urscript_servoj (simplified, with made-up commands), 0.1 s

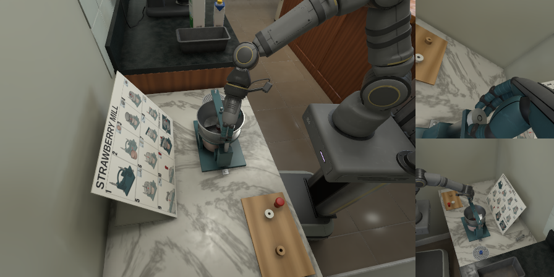R joints 32 28 35 104 28 43 -89, 490 83 194, 0 0 -100, 39 92 0, 19, tips 13 23 104, 20 54 105, 5 55 105. Torso joints 576. Base. Camera 566 455 666, -2 -60 -80, -100 0 3
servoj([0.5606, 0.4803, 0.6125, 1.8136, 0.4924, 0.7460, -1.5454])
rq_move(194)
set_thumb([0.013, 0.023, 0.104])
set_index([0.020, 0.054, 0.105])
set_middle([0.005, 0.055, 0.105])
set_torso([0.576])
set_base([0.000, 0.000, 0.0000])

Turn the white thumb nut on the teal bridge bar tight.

servoj([0.4602, 0.2874, 0.5306, 2.0384, 0.6006, 0.3764, -1.1210])
rq_move(242)
set_thumb([0.015, 0.048, 0.095])
set_index([0.019, 0.043, 0.102])
set_middle([0.005, 0.045, 0.101])
